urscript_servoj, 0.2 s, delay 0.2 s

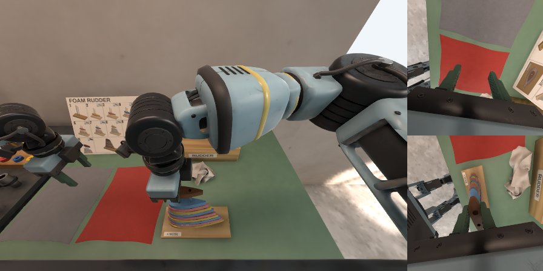R joints 124 2 -91 108 104 -85 16, 311 68 257, -1 0 -100, 100 0 -1, 23. L joints 134 77 -117 117 -87 84 -52, 399 402 196, 1 -1 -100, 100 0 1, 59. Torso joints 463. Base. Head 0 43. Camera 160 0 586, 73 0 -68, 0 -100 0
servoj([2.1555, 0.0389, -1.5832, 1.8936, 1.8136, -1.4887, 0.2770]) # right
rq_move(201) # right
servoj([2.3348, 1.3490, -2.0438, 2.0454, -1.5136, 1.4712, -0.9030]) # left
rq_move(117) # left
set_torso([0.463])
set_base([0.000, 0.000, 0.0000])
set_head([-0.0010, 0.7516])

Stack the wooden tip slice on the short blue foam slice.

servoj([2.1469, 0.0343, -1.5920, 1.8955, 1.8018, -1.4808, 0.2830]) # right
rq_move(204) # right
set_head([-0.0013, 0.7490])
